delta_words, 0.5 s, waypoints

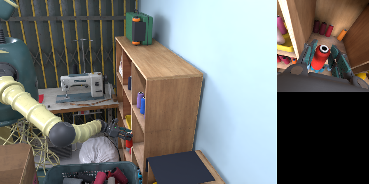R -50 951 1326, 88 44 19, 21 0 -98, 44. Base. Camera 1108, 1 42 91, 100 -2 0

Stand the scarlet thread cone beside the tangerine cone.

R right 133 down 22 near 54 ccw 1 close 13 B500500500
